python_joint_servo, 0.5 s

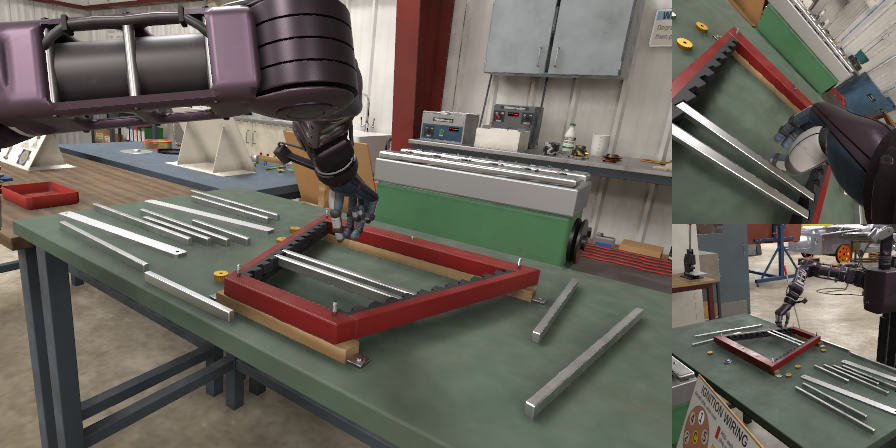R joints 104 39 -115 98 67 -49 58, 581 -114 114, 0 0 -100, 97 23 0, 14, tips 13 26 104, 20 53 106, 5 53 105, -8 34 54, -18 32 49. Torso joints 652. Base. Camera 95 -673 335, 61 74 -27, 78 -62 7
arm.servo_j([1.817, 0.683, -2.003, 1.708, 1.161, -0.848, 1.017])
arm.gripper.move(0.014)
arm.move_thumb(0.013, 0.026, 0.104)
arm.move_index(0.020, 0.053, 0.106)
arm.move_middle(0.005, 0.053, 0.105)
arm.move_ring(-0.008, 0.034, 0.054)
arm.move_little(-0.018, 0.032, 0.049)
torso.move(0.652)
base.move(0.000, 0.000, 0.000)

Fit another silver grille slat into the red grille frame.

arm.servo_j([1.814, 0.672, -2.002, 1.697, 1.167, -0.849, 1.014])
arm.move_thumb(0.012, 0.027, 0.104)
arm.move_ring(-0.008, 0.034, 0.055)
arm.move_little(-0.018, 0.033, 0.050)
base.move(0.009, 0.005, 0.018)
